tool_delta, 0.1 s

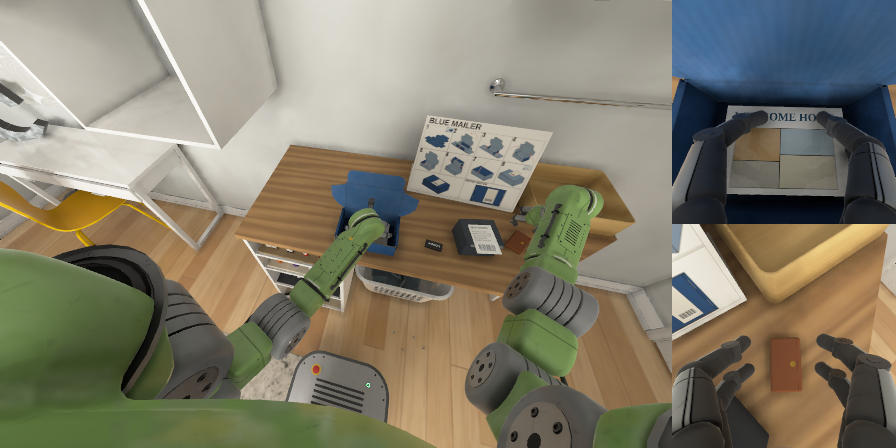R 647 640 440, 37 87 33, 66 0 -75, 73, tips 18 -45 147, 18 44 146, -18 45 146, -18 -45 146. L 99 683 487, 14 81 57, 97 0 -24, 54, tips 18 44 149, 18 -26 145, -18 -80 143, -18 81 142. Base. Camera 725, -3 81 59, 100 3 0

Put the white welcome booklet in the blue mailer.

R500500500500500500501t500500500i500501499m500500499r500500499 L491501513500500500501t500500500i500500500m500530508r500470509 B500500500
